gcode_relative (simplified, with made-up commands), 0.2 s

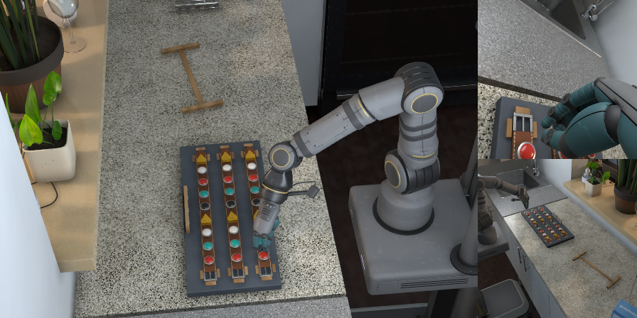R 411 128 87, 0 -1 -100, 59 81 0, 0, tips 13 36 103, 20 48 105, 5 46 104. Base. Camera 512 1194 1481, -3 -69 -72, -100 7 -3

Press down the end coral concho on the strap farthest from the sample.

G91 G1 X-13.8 Y39.9 Z12.0 A-0.1 B0.0 C6.0 S39.7
M100 (thumb) 0.1 -11.5 -0.2
M100 (index) -0.7 8.6 -0.8
M100 (middle) -1.0 11.5 -0.3
